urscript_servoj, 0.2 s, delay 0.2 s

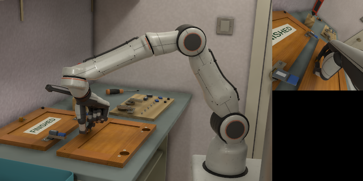R joints -13 23 91 -67 105 93, 595 -13 827, -1 -4 -100, -25 -97 4, 0, tips 24 51 154, 26 80 156, 9 64 89, -15 61 79, -31 59 72. Torso joints 317. Camera 274 1383 1391, 10 -96 -26, -99 -11 3
servoj([-0.2339, 0.4019, 1.5964, -1.1763, 1.8343, 1.6241])
rq_move(255)
set_thumb([0.024, 0.051, 0.154])
set_index([0.026, 0.080, 0.156])
set_middle([0.009, 0.064, 0.089])
set_ring([-0.015, 0.061, 0.079])
set_little([-0.031, 0.059, 0.072])
set_torso([0.317])

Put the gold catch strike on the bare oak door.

servoj([-0.2342, 0.4047, 1.6008, -1.1722, 1.8256, 1.6325])
set_thumb([0.025, 0.057, 0.151])
set_index([0.027, 0.072, 0.152])
set_middle([0.009, 0.063, 0.090])
set_little([-0.030, 0.059, 0.072])
